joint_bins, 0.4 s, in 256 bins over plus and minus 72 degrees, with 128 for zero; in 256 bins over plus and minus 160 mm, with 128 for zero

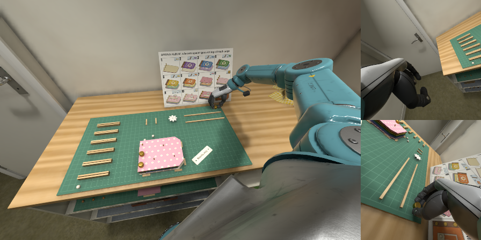R joints 90 72 -114 52 150 -57 -91, 473 -556 25, 0 0 -100, 68 73 0, 15, tips 15 31 125, 24 61 127, 7 61 126. L joints 59 109 -18 123 104 -77 26, 362 417 355, 0 0 -100, -100 0 0, 13, tips 17 -27 107, 17 -67 108, 6 -44 74. Torso joints 284. Base. Head -37 47. Camera 141 -48 518, 54 -41 -73, -60 -80 0

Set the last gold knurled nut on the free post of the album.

130 129 128 130 126 128 130 0 129 137 126 128 127 127 128 124 127 128 128 128 128 128 128 128 35 128 128 128 128 128 128 128 128 128 128 128 128 128 128 128
